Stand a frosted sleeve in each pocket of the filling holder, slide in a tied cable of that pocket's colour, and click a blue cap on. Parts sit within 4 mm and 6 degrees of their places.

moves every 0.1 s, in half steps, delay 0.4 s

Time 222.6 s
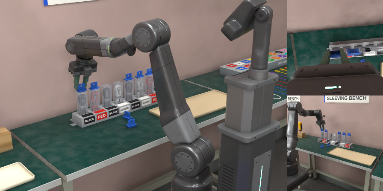C520 R430642664479594526577500564031e506568584

hold
hold
R501506498
R503494499
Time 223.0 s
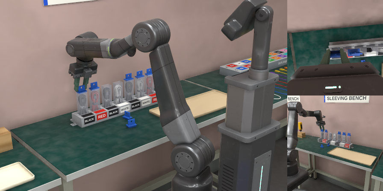C520 R430644664478594527577500564031e506568584

R503490499
R503486499
R501488498
R501492498
hold
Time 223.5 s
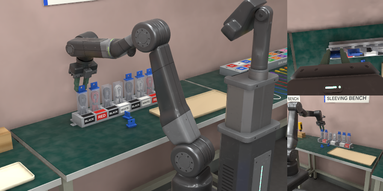C520 R430643664479594526577500564031e506568584

hold
hold
hold
hold
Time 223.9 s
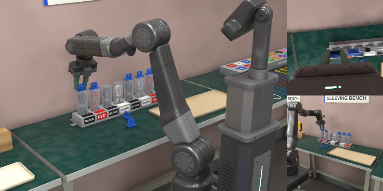C520 R430642664479594526577500564031e506568584

R501498496
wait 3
R503506499
R503512499500500500515
R501510498
hold
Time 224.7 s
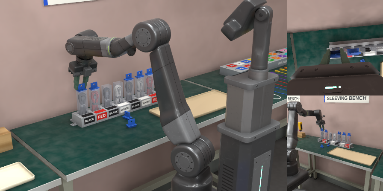C520 R430642664479594527577499564031e506568584

R503498499
hold
hold
hold
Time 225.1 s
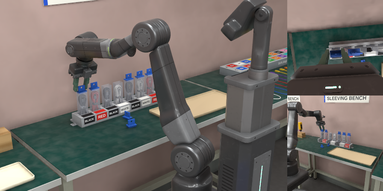C520 R430644664479594527577499564046e506568584

hold
hold
hold
R503478499
